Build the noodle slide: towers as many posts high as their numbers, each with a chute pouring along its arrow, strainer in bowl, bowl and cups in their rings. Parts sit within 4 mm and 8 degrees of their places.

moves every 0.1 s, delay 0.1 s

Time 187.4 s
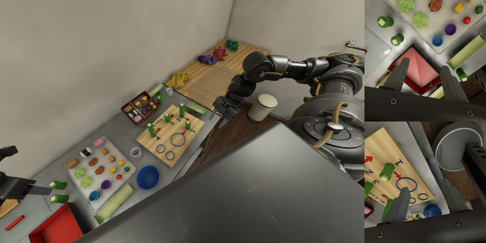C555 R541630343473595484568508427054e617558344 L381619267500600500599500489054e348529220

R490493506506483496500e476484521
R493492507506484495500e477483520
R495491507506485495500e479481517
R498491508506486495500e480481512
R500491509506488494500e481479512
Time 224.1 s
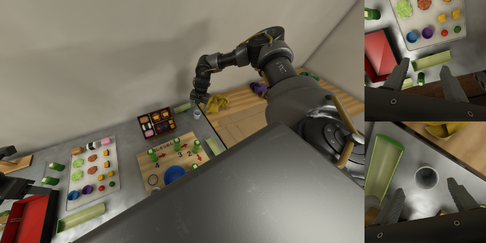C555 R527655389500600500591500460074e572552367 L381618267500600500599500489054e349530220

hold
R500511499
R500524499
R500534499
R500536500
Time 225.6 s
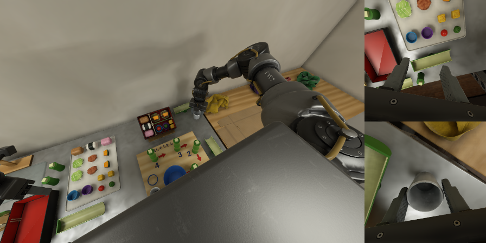C555 R527673389500600500591500459053e568563367 L381618267500600500599500489054e348530220

hold
hold
R500499500500500500494
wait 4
R500486499e502488501
R499471497
R494455491500499500500
R489450482500498500500
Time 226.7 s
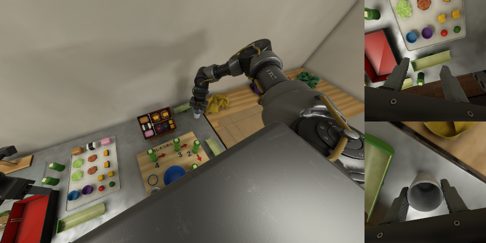C555 R526666388500600500591500459053e570557367 L381618267500600500599500489054e348530220

R484449474500498500500
R481453467499498500500
R477459461499498500500e491474500
R474464457499498499500
R473470453499498499500
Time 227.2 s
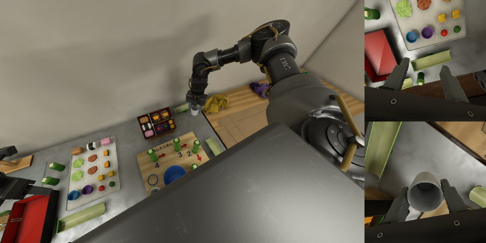C555 R518643374500600500593501463053e569544367 L381618267500600500599500489054e348530220

R470473451499498500500
R470479449499498500500
R470483448500498500500
R469487447500497500500e454489500
R469491448e449490497
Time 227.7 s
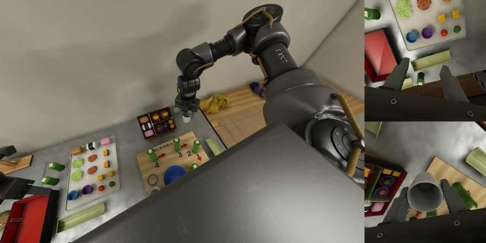C555 R502632348500600501594500466053e553538367 L381618267500600500599500489054e348530220

R468494447499498500500e444493494
R469498447499498500500e442499491
R469501448499498500500e441502488
R469506447499498500500e437506483
R470510448500498500500
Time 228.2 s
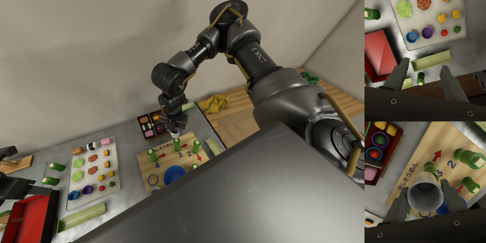C555 R488632326500600500595500469053e525537363 L381619267500600500599500489054e348530220

R470513449500497500500
R470517450
R471521451499498500500
R472525452500498501500
R473529454500498501500
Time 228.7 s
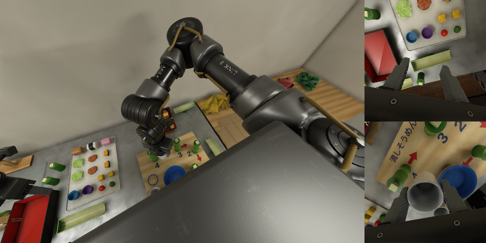C555 R474640302501600500596499472053e496547349 L381619267500600500599500489054e349530220

R475532457500498501500
R477534460500498500500e465530464
R481530468
R486523477500499500500
R493512489
